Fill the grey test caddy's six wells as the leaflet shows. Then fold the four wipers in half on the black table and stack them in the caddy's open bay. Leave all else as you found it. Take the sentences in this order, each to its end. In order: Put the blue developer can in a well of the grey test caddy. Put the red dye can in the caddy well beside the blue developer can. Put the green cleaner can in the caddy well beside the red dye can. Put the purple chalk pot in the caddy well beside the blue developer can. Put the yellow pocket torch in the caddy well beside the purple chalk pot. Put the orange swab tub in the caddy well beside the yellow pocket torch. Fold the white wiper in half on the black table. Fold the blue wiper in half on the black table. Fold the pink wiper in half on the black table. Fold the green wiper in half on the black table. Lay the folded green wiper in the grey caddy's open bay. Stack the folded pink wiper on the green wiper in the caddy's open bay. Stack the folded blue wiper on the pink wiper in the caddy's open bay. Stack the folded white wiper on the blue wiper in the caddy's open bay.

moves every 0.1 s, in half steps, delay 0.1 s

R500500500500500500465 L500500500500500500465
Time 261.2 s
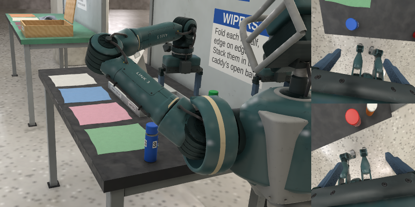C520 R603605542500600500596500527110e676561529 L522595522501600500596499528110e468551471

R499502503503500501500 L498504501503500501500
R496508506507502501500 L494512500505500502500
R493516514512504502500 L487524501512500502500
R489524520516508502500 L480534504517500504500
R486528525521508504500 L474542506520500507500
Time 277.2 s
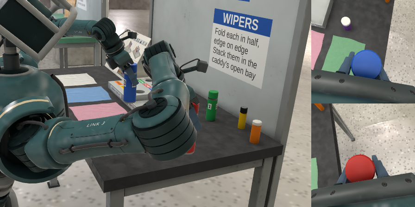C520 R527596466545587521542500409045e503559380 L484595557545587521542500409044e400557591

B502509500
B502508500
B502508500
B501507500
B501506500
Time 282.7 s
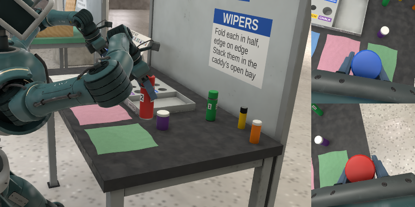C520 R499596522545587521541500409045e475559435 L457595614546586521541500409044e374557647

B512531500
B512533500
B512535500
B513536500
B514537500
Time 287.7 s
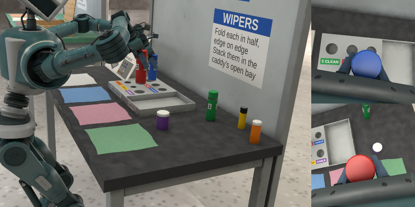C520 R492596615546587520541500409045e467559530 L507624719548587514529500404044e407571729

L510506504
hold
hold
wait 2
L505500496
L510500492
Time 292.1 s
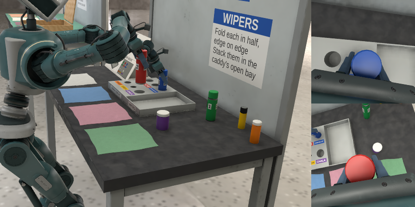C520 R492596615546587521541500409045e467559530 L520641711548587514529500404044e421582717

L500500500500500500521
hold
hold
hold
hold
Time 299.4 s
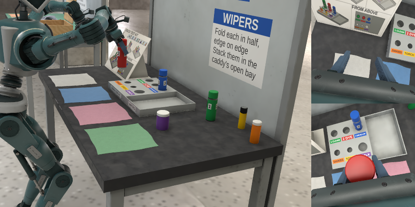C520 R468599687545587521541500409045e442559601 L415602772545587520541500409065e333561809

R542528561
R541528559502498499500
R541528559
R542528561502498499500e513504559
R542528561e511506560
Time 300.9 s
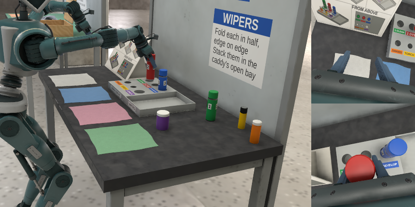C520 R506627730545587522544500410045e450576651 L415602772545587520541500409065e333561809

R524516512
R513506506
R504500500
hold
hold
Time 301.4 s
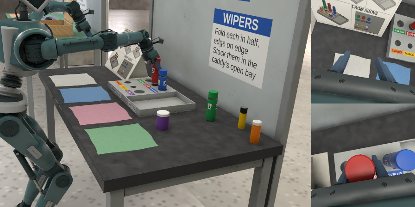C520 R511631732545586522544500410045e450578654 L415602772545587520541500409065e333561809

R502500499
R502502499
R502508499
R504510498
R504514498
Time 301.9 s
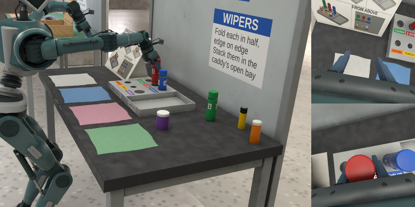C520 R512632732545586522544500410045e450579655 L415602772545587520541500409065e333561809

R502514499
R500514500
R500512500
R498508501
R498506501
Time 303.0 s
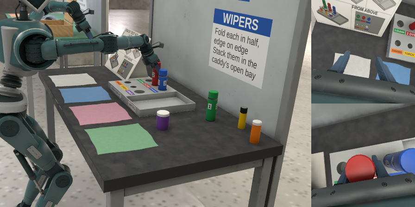C520 R512636732545586522545500410045e450581654 L415602772545587520541500409065e333561809

R500508500
R500510500
R500514500
R500514500
R500514500
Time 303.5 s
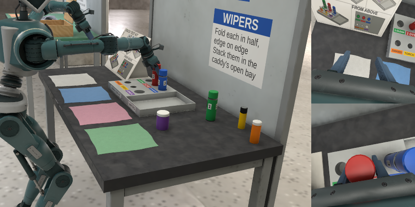C520 R512640732545586522545500410045e450583655 L415602772545587520541500409065e333561809

R500512500
R498508501
R498506501
hold
hold
R500506500501500502517
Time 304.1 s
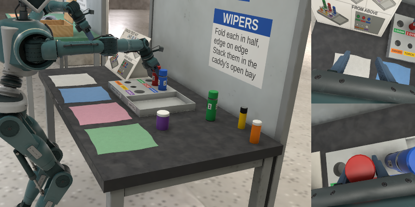C520 R512641732545586522545500410045e450584655 L415602772546587520541500409065e333561809

hold
hold
hold
hold
hold
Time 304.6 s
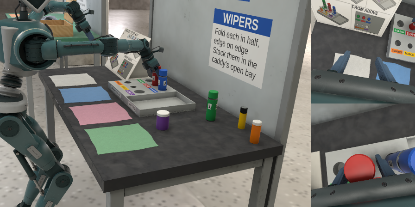C520 R512642732545587523545500410062e450584655 L415602772545587520541500409065e333561809

R495490498
R489478494
R481462490
R475452486
R472444483
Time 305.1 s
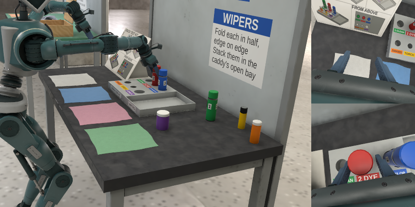C520 R508635730545586523545500410062e451579650 L415602772545587520541500409065e333561809

R472442479
R477446470500500500500
R484454461501500497513
R495462450502500495500
R503470443503502492500
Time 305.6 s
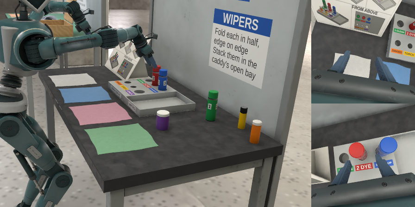C520 R503622722546585523544500410066e452572641 L415602772545587520541500409065e333561809

R509474436503502492500
R509478432503502492500
R511478431505502491500e491486430
R511478431504502490500e488492429
R510478435503502492500e486496434
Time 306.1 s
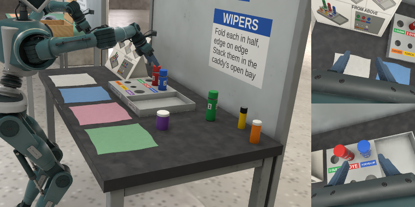C520 R505615703555580526543500410075e450568618 L415602772546587520541500409065e333561809

R511482442503502492500
R508486456
R503492471501502497500
R501496487
hold
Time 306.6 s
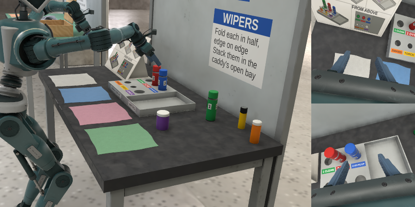C520 R507611692558577527541500409075e447568608 L415602772545587520541500409065e333561809

hold
hold
B500498500
B500494500
B501490500
B501487500
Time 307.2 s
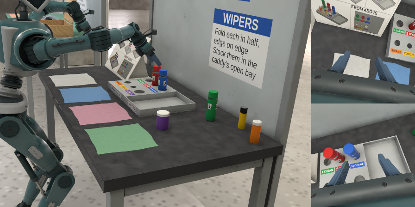C520 R508611690558577526541500409075e448568606 L416602770546587520541500409065e334561807

R502500499 B501483500
B501480501
B501477501
B501474500
B502471500
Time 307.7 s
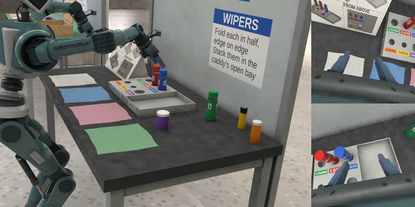C520 R512611682558577527541500409075e452568599 L420602761545587520541500409065e337561800

B502468500
B502466501
B502464501
B502463501
B502462500
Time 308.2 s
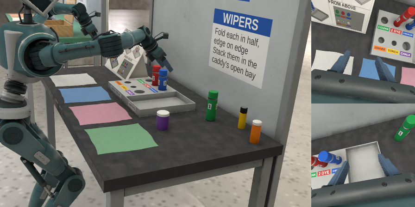C520 R522611664558577527542500409075e462568580 L429602744545587521542500409065e347561781

B502462500
B502462500
B502462501
B502462501
B502463501
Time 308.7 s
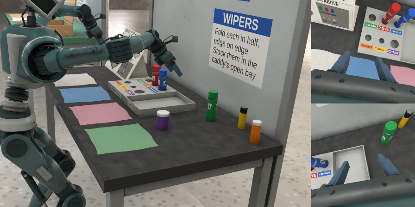C520 R531611646558577527542500409075e472568561 L439602725545587521542500409065e356561762

B502465500
B502466500
B502468501
B501471501
B501474500
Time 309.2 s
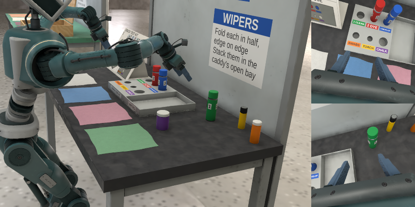C520 R540611630558577527542500409075e481568546 L447602709545587521542500409065e364561746

B501477500
B501480500
B501483500
B501486500
B501491501
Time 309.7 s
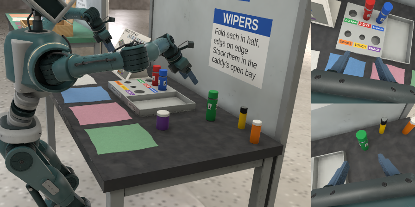C520 R544611622558577527542500409075e485568538 L451602701545587521542500409065e369561738

B500495500
hold
hold
hold
R506506504500500500495
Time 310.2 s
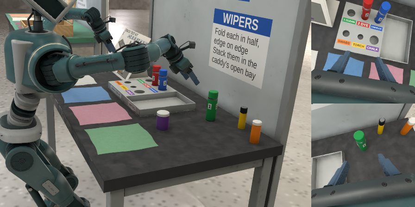C520 R545611620558577527542500409075e486568535 L452602699545587521542500409065e370561736

R514512507
R522522513500500500497
R530530516
R536536520
R539538523
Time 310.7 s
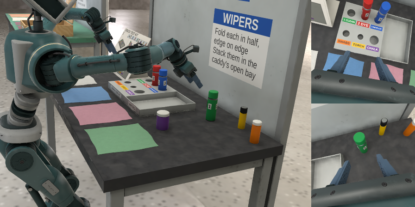C520 R552618624558577527542500409068e488571541 L452602699545587521542500409065e370561736

R539538523
R539538523
R539538521
R539540521
R538540519
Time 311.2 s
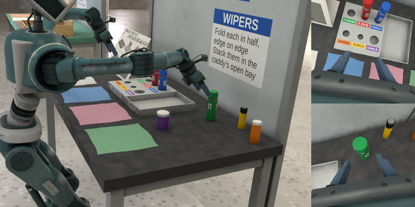C520 R562628629558577527542500409068e491577552 L452602699545587521542500409065e370561736

R536542520
R535542518
R535544516
R532542515
R529538514
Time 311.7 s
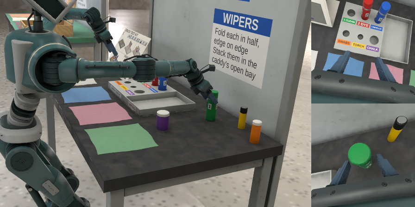C520 R572640634558577527542500409068e492585563 L452602699545587521542500409065e370561736

R522528511
R514520507
hold
hold
hold
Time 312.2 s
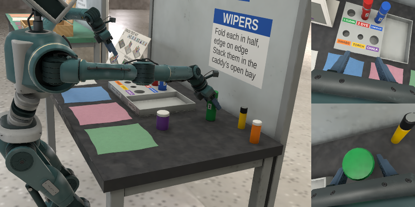C520 R575645636558577527542500409068e492589568 L452602699545587521542500409065e370561736

R502500499
hold
hold
R500500500500502500495
hold
R500500500500500500495
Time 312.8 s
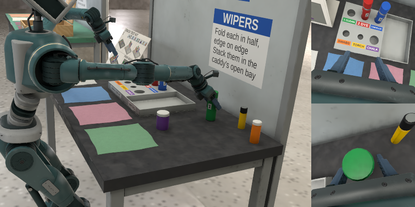C520 R575645636558577527542500409065e492589569 L452602699545587521542500409065e370561736

hold
R499500498500500500495
hold
R500498500500500500495
hold
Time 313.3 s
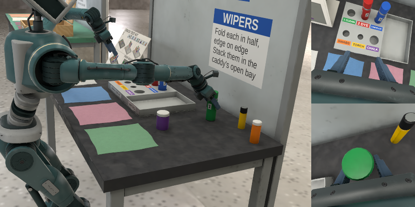C520 R575645636558577526542500409051e492589568 L452602699545587521542500409065e370561736

R501500502500500500495
hold
R500502500500500500495
hold
hold
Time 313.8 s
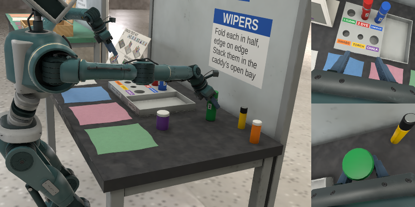C520 R575645636558577526542500409045e492589568 L452602699545587521542500409065e370561736

hold
R500490500
R500478500
R500456500
R496442500
R487440499
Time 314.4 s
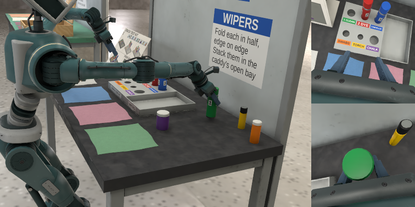C520 R575637636558577526542500409045e492585567 L452602699545587521542500409065e370561736

R474448495
R459462491
R445472488
R436482485
R431486485
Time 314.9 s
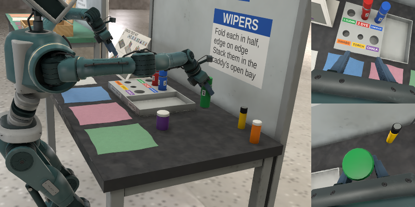C520 R565628634558577527541500409045e492578558 L452602699545587521542500409065e370561736

R429486486e492474454
R431486485
R431486485
R431488485
R435488488
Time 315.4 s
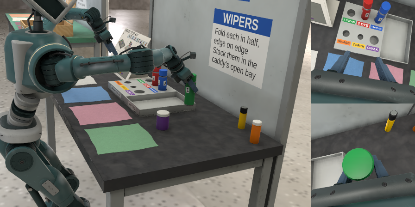C520 R544623629558577527542500409045e489572544 L452602699545587521542500409065e370561736

R442488489
R456490492
R471494492
R486496497
hold
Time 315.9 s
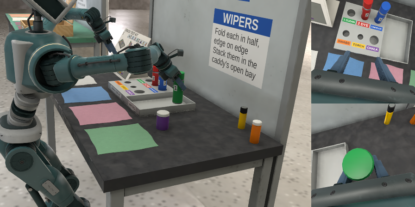C520 R534621627558577527541500409045e488570539 L452602699545587521542500409065e370561736

hold
hold
R500500500499500498500 B500502500
B500504500
R498500501 B500507500
B500511500
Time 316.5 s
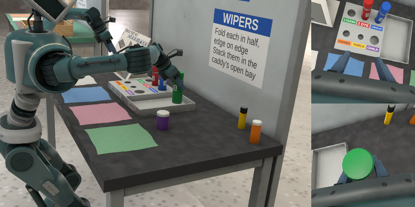C520 R534621628559576527541500409045e487570540 L452602700545587521542500409065e370561737

B500514500
B500517500
B500519500
B500522500
B500525499
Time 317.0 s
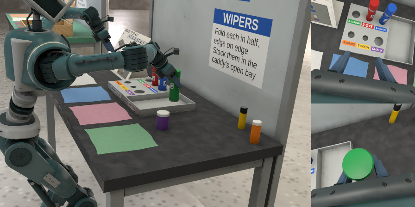C520 R530621636559577527541500409045e483570550 L448602708545587521542500409065e365561746

B500527499
B500529500
B500531500
B500533500
B500535500
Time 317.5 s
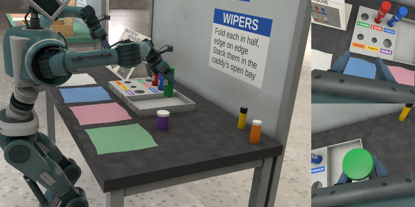C520 R523621650559577526541500409045e476570564 L442602722545587521542500409065e359561761

B500536500
B500537499
B500538499
B500539500
B500539500
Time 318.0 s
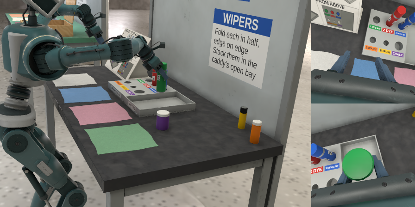C520 R515621668559576526541500409045e468570583 L434602740545587521542500409065e350561779

B500540500
B500540499
B500539500
B500538500
B500538500
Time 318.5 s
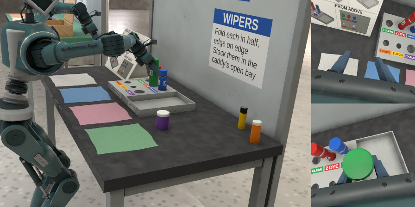C520 R507621686559576526541500409045e460570598 L426602758545587521542500409065e343561795

B500537499
B500536499
B500534500
B500532500
B500530500
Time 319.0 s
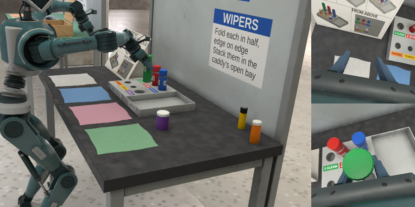C520 R498621705559576526541500409045e451570619 L417602778545587520541500409065e334561816

B500528500
B500526500
B500524500
B500521499
B501518499
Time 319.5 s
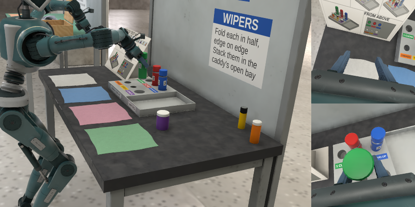C520 R492621718559577526541500409045e445570632 L411602791545587520541500409065e328561829

B501515500
B500512500
B499509500
B500506500
B500504500
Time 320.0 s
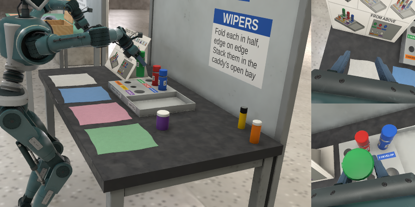C520 R489621724559576526541500409045e443570637 L408602797546587520541500409065e326561834

hold
hold
hold
hold
hold
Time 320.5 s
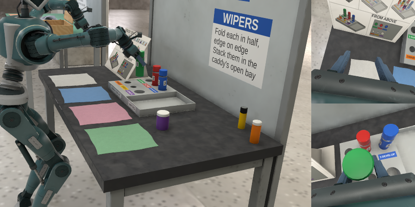C520 R489621725559577526541500409045e442570637 L408602797545587520541500409065e326561835

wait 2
R499502509
R499504520
R501506534
R504508546
R503510555
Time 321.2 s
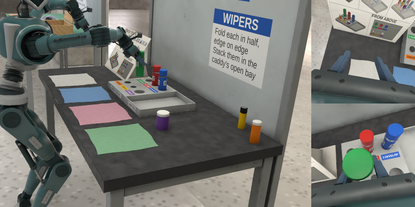C520 R489623730559577526541500409045e444571644 L408602797545587520541500409065e326561835

R504512557500498500500
R507512555
R512514551
R522518543
R530520535
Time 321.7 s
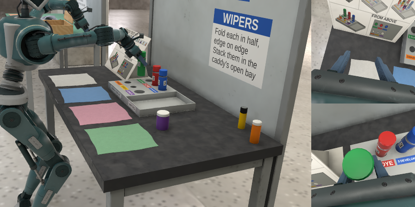C520 R492627745558577526541500409045e446573659 L408602797545587520541500409065e326561835

R537522528502500499500
R539520521
R531514513
R519508510
R508504503
